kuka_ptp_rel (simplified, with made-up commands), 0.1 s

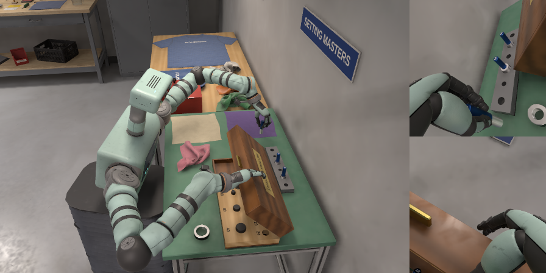R joints 81 87 -47 130 -140 45 -116, 546 -135 1043, 38 49 -79, 82 22 53, 81, tips 13 -7 103, 18 88 105, 3 90 105. L joints 91 90 -61 102 116 -70 29, 580 301 981, 1 0 -100, -89 46 -1, 6, tips 12 -31 104, 18 -48 105, 3 -51 105. Torso joints 139. Base. Camera 539 -955 1847, -14 79 -60, 99 16 -2

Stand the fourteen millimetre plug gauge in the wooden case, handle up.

R: PTP_REL {A1 2.70, A2 -1.65, A3 -1.15, A4 -2.83, A5 3.04, A6 1.89, A7 -3.67}
L: PTP_REL {A1 -0.40, A2 1.86, A3 0.30, A4 2.85, A5 0.09, A6 0.46, A7 0.95}
L: GRIP(0.0)
